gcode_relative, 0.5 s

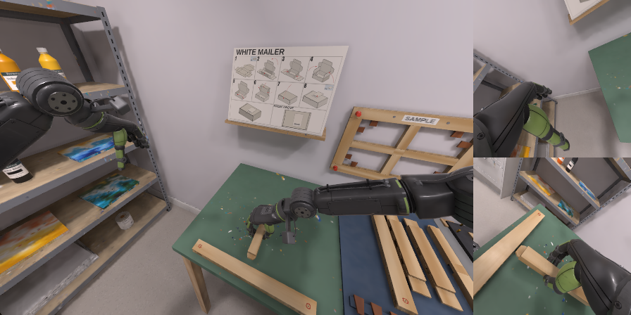R 436 -60 58, -1 -1 -100, 37 93 -1, 23, tips 15 28 124, 24 66 125, 6 66 125, -10 42 56, -22 41 51. L 502 332 337, 1 0 -100, -100 0 -1, 96, tips 15 12 123, 21 -106 124, 4 -106 125, -13 -107 122, -28 -104 102. Base. Camera 112 6 587, 84 4 -54, 5 -100 0

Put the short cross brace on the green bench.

T1 G91 G1 X-0.7 Y0.3 Z-20.0 A0.0 B0.0 C0.0 S7.8
T2 G91 G1 X-0.1 Y-0.4 Z0.2
